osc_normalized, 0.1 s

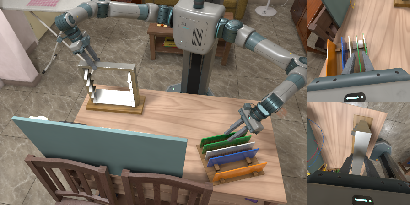R 681 -332 333, -11 33 -94, -94 -34 -1, 44. L 668 431 140, 35 -44 -83, -78 -63 0, 28. Base. Camera 1347 416 1110, -56 -33 -76, -47 88 -4

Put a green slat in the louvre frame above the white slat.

[0.000, 0.000, 0.000, 0.000, 0.000, 0.000, 0.48, 0.000, 0.000, 0.000, 0.000, 0.000, 0.000, 0.55, 0.000, 0.000, 0.000]
